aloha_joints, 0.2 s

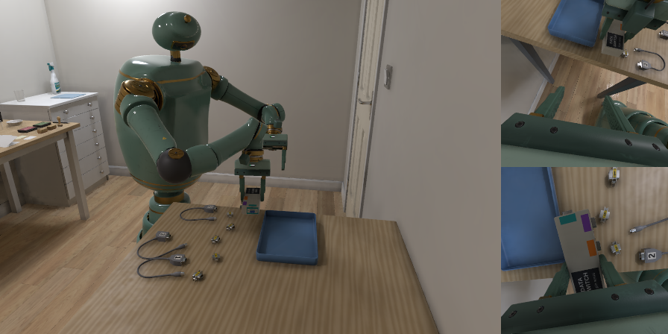R joints 69 37 -70 113 114 -141 17, 447 -192 68, 6 -21 -98, -96 -27 0, 52. L joints 61 33 -64 115 -138 79 -27, 451 7 101, 16 -60 -79, -97 -25 0, 72. Torso joints 286. Camera 787 -1128 559, -32 87 -36, 94 34 -1
[1.066, 0.574, -1.116, 2.014, -2.407, 1.386, -0.469, 0.65, 1.196, 0.648, -1.228, 1.976, 1.992, -2.454, 0.298, 0.47, 0.286]

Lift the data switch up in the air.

[1.067, 0.575, -1.115, 2.017, -2.407, 1.387, -0.468, 0.65, 1.129, 0.615, -1.208, 1.962, 1.934, -2.461, 0.307, 0.38, 0.285]
